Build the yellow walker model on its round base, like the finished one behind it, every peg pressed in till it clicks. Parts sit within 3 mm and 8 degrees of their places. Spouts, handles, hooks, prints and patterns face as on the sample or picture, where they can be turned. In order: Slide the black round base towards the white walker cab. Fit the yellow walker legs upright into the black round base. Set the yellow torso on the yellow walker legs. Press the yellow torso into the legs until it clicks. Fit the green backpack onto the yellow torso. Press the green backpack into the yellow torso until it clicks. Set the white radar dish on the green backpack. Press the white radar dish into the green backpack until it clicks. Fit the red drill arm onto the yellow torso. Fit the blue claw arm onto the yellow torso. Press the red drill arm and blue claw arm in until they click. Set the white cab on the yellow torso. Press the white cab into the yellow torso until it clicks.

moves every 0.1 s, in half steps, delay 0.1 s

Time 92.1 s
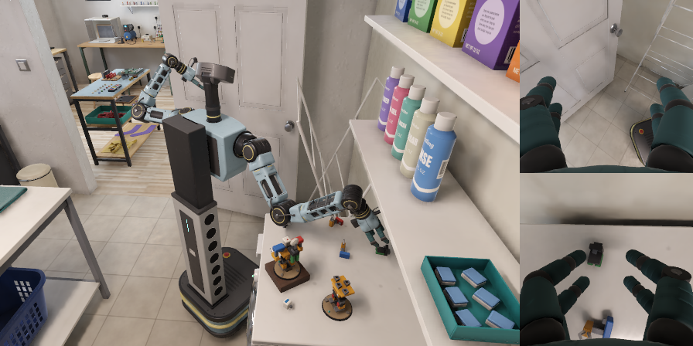C532 R602712472553585501495504400045t519469631i519530631m481530631r481470631e515709504 L412639700565566536547502412112t519566631i519434631m481434631r481566631e338661650

R586548527502534561500
R562534521501528549500
R540520511500522537500
R519510502
hold
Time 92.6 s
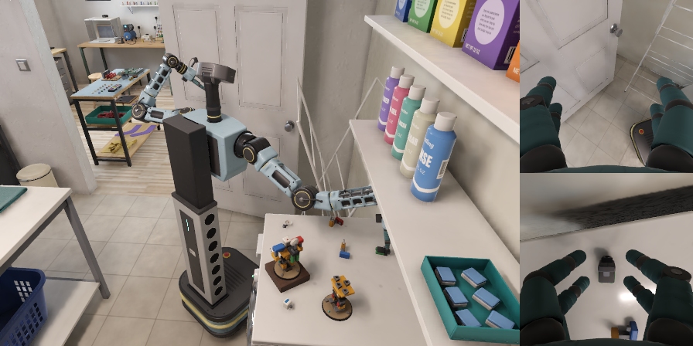C532 R616721476519598496476501403045t519469631i519530631m481530631r481470631e535689503 L413639700565566536547502412112t519566631i519434631m481434631r481566631e338661650

hold
hold
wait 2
R500510500
R502524500
R506544499
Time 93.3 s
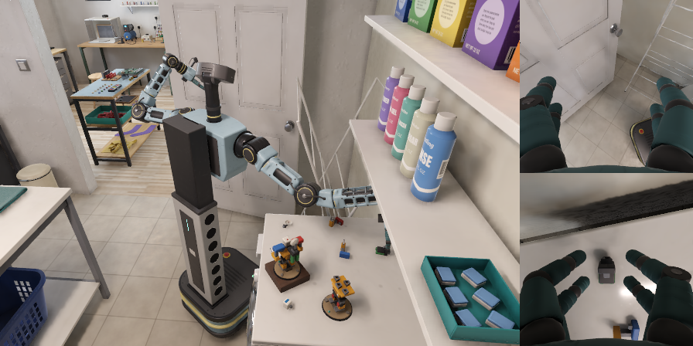C532 R616721476517598496474500404045t519469631i519530631m481530631r481470631e537686503 L413639700565567536547502412112t519566631i519434631m481434631r481566631e338661650

R508556498
R508556498
R506544499
R502528500
L498500500
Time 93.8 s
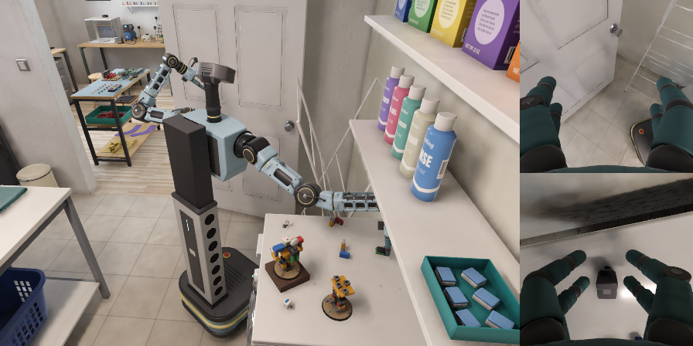C532 R618731476517598496474500404045t519469631i519530631m481530631r481470631e537687505 L413639700565567536547502412112t519566631i519434631m481434631r481566631e338661650

R500504500
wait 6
R498498498
hold
hold
R498498500
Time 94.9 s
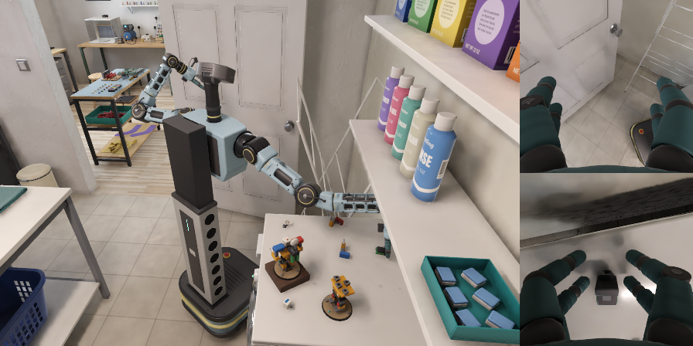C532 R618733476517598496474500404045t519469631i519530631m481530631r481470631e538688505 L413639700565567536547502412112t519566631i519434631m481434631r481566631e338661650

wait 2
Rm500492500r500509500
Rm500487501r500512501
Rm500487500r500513500
Rm500486499r500513499
Rm500485498r500514498
Rm500485497r500515498
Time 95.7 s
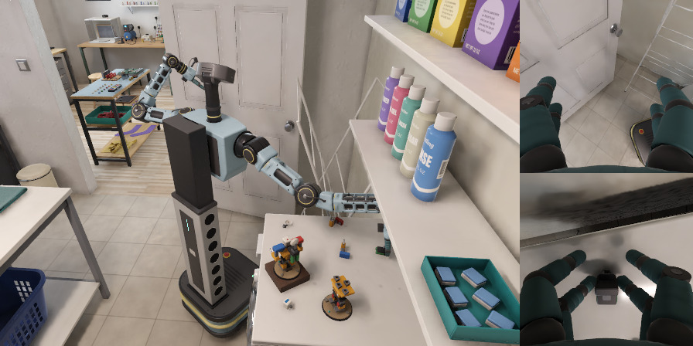C532 R618733476517598496474500404045t519469631i519530631m481521632r481480632e537688505 L413639700565567536547502412112t519566631i519434631m481434631r481566631e338661650

Rr500515497
Rm500485496
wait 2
R498494500
R498486498
R491468498495500497500
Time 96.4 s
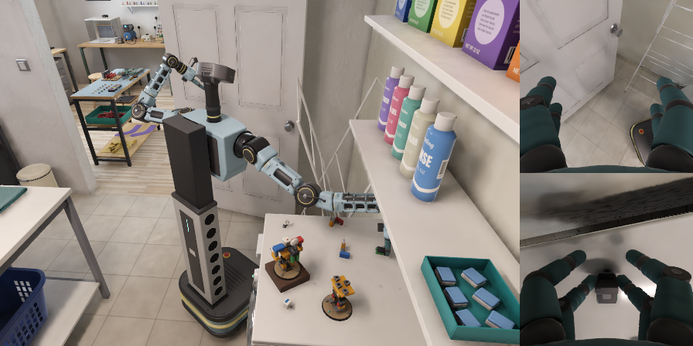C532 R618732476517598496474500404045t519469631i519530631m481520634r481481633e538687505 L413639700565567536547502412112t519566631i519434631m481434631r481566631e338661650

R481450496488500491500
R461434490476500483500e441556477
R445422486463498474500e418572474
R432416479453494464500
R425412476447488459500
